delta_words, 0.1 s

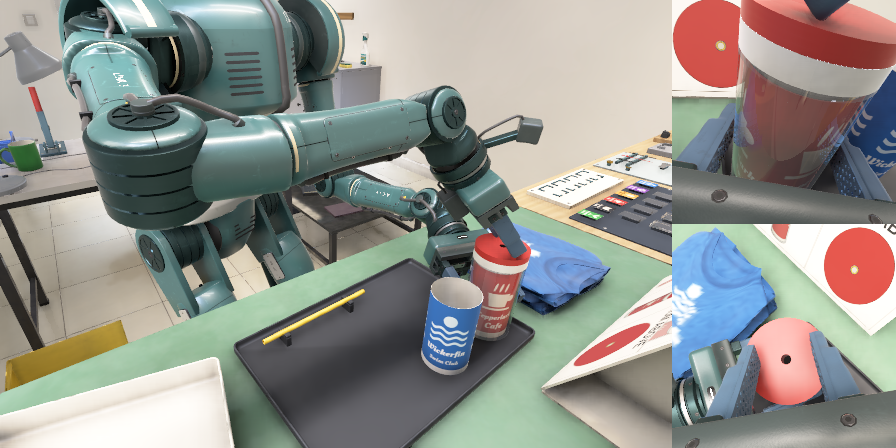R 237 270 465, 60 80 5, 8 0 -100, 44. L 237 373 461, 28 27 -92, -96 0 -29, 72. Base. Camera 435, 0 47 88, 100 0 0

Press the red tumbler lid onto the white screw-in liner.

R left 2 up 6 near 2 ccw 1 tipleft 1 L left 2 up 3 away 5 tipaway 0 open 19 B500500500
